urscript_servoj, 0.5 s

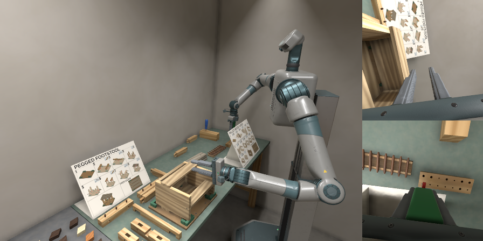R joints 80 84 -122 117 66 -54 62, 363 -513 145, 1 0 -100, -34 -94 0, 42. L joints -26 27 12 118 86 -19 33, 515 357 260, 94 -32 -11, 10 -4 99, 34. Torso joints 929. Base. Camera 307 1312 823, 27 -91 -31, -96 -29 1
servoj([1.3965, 1.4590, -2.1339, 2.0375, 1.1533, -0.9343, 1.0762]) # right
rq_move(172) # right
servoj([-0.4571, 0.4769, 0.2127, 2.0674, 1.5033, -0.3292, 0.5776]) # left
rq_move(188) # left
set_torso([0.929])
set_base([0.000, 0.000, 0.0000])

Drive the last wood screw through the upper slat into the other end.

servoj([1.4227, 1.4917, -2.1058, 2.0717, 1.1766, -0.9862, 1.0558]) # right
rq_move(192) # right
servoj([-0.4579, 0.4769, 0.2129, 2.0674, 1.5050, -0.3289, 0.5756]) # left
set_base([0.000, 0.000, 0.0001])
